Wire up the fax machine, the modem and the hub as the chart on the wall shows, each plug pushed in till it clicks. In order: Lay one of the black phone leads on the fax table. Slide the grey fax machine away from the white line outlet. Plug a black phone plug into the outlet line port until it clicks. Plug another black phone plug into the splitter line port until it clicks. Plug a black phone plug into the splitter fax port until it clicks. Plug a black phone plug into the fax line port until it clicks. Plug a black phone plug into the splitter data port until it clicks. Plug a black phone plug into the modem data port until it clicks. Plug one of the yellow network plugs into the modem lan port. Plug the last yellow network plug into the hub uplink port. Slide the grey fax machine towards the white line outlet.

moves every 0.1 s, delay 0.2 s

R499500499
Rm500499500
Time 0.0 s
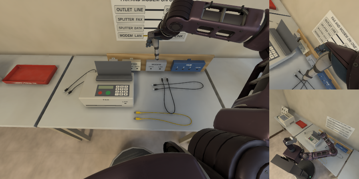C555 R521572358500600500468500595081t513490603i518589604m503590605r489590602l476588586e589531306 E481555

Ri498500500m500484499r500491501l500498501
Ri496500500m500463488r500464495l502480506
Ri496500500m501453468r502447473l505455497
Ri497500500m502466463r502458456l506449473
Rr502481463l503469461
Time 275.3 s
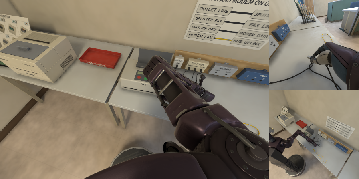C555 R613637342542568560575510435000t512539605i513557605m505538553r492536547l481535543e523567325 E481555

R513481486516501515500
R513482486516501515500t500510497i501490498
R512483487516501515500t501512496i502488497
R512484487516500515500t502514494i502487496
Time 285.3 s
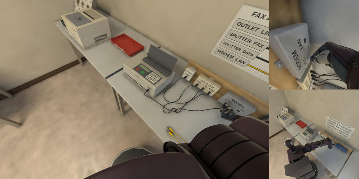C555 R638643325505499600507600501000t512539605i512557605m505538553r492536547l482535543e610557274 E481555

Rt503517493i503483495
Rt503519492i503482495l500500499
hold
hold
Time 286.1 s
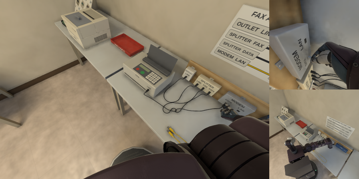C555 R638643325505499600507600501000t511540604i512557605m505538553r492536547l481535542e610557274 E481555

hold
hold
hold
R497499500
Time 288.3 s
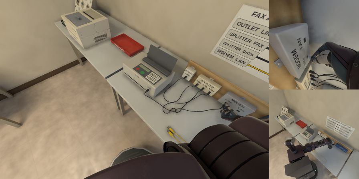C555 R637642325503500600508600500000t512539605i512557606m505538553r492536547l482535543e610556275 E481555

R501499502
R501499502t501510496i502490497
Ri502491498
Rt501511496i502489497
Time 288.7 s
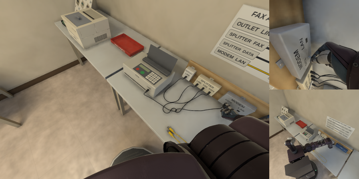C555 R638642326503500600508600499000t512539605i512557606m505538553r492536547l482535543e610556275 E481555

Rt501512495i502487496
Rt502514495i502485496
Rt502516493i502484495
Rt503518493i503482495
Rt502519492i503481494
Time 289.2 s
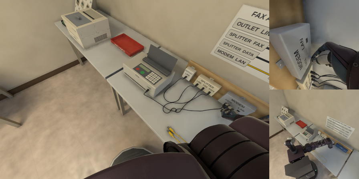C555 R639643326503501600508600499000t511540604i512557605m505538553r492536547l482535543e610557275 E481555

R500499501
R501499502
hold
hold
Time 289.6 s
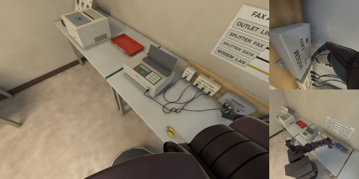C555 R639643326503501600508600499000t511540604i512557605m505538553r492536547l482535543e610557275 E481555

hold
hold
R502497504499500501500
R503496505498500503500
R504495506497500503500
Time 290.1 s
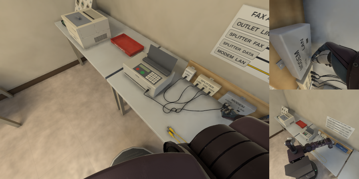C555 R639643326503501600508600499000t511540604i512557605m505538553r492536547l482535543e610557275 E481555

R504495506497500503500t504518492
hold
R502497505
hold
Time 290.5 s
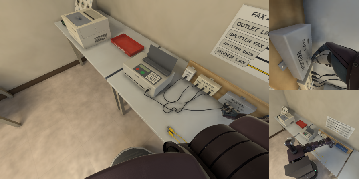C555 R640642326503504600505600496000t510541604i512557605m505538553r492536547l482535543e610555276 E481555

hold
R501497505501507500500
R500497505501513500500t505518492i504479493
R499497504501517500500
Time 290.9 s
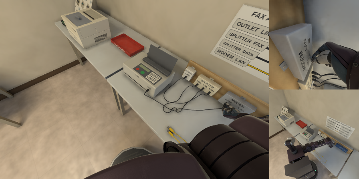C555 R640642327503505600503600495000t510541604i512558605m505538553r492536547l482535543e610555276 E481555

R499497504501517500500
R500497504501518501500
R500497504501518501500
R500497503501518501500
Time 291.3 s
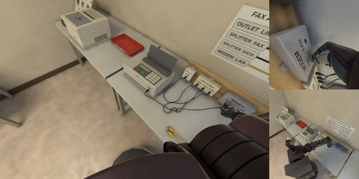C555 R640642327523505597501600494000t511542604i513558605m505538553r492536547l482535543e610553277 E481555

R500497503501518500500
R500497503501518500500
R501497503501518500500
R501497502501518500500
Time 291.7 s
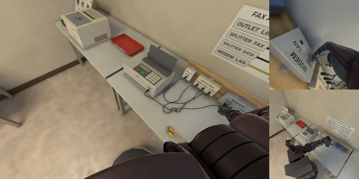C555 R640642327544505590498600495000t511542604i513559605m505538553r492536547l482535543e609551278 E481555

R501497502501517500500
R501497502500512500500
hold
Rt503517492i501487495
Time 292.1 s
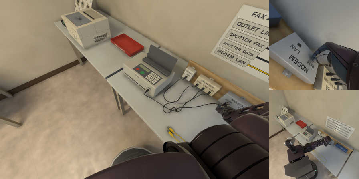C555 R641641327562505578496600497000t512543603i515550604m505538553r492536547l482535543e609551279 E481555

Rl500500499
Rt501497501i498502502m500499510r500497509l500498507
Ri499501502
Ri499499501
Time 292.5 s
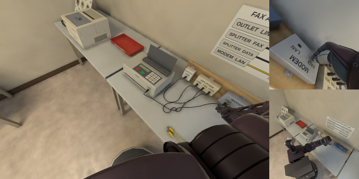C555 R641641327564506577495600496000t511543603i514550604m505538553r492536547l482535543e609551280 E481555

R499500501500500500500i500496500
Ri500495500
Ri500494500
Ri501494500
